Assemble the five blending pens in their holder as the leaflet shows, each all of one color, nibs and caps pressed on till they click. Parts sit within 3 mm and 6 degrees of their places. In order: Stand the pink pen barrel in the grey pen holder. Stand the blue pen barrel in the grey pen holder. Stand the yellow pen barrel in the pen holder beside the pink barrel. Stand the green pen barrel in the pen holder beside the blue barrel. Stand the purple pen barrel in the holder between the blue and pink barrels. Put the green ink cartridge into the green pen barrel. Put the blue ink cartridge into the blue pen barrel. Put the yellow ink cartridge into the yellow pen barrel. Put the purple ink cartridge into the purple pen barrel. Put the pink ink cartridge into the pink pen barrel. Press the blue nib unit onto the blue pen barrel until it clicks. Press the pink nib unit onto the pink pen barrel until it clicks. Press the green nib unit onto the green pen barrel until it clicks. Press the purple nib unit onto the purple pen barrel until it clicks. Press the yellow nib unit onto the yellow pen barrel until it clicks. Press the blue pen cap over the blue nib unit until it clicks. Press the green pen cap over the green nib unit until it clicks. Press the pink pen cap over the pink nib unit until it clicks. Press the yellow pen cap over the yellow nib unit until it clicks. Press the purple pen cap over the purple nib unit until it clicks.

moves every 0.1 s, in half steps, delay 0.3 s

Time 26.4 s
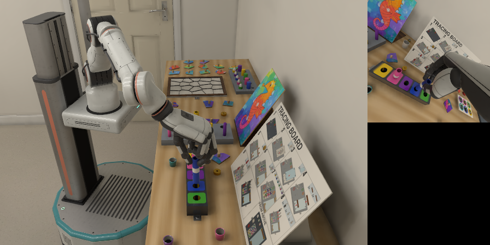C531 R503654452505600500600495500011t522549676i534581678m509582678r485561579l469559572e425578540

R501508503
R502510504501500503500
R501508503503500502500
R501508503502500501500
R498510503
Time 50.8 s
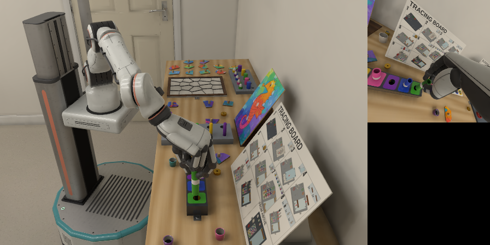C531 R503654438504600499597496475011t521549676i533580678m508582677r486560580l469560573e426582537

hold
hold
R499496506
hold
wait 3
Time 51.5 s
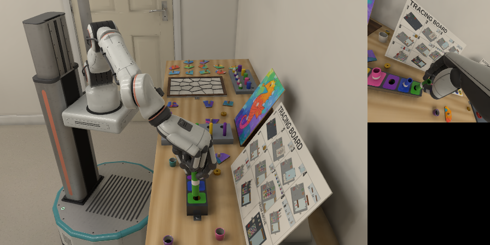C531 R503654438504600498597496475011t521549676i533580678m508582677r486560580l469560573e426582537

R501502503
R502506504
R502508504501500503500
R503508502
R503508502
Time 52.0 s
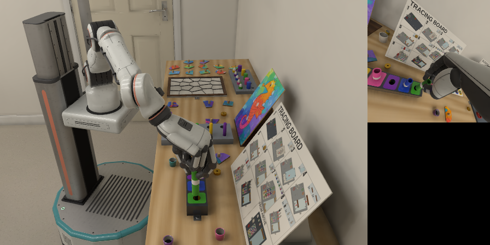C531 R503654438504600498597496475011t521549676i533580678m508582677r486560580l469560573e426582537

R502506504
R500506504
R498508503
R498510503
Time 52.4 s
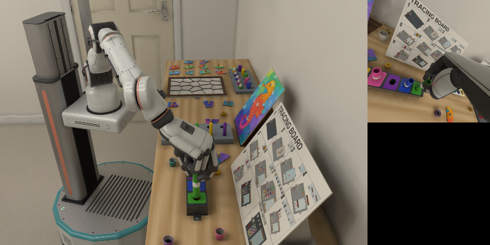C531 R504657438503600499597497475011t521549676i533580678m508582677r486560580l469560573e427583536

R499508502
R499508502
R499508502
R498510503
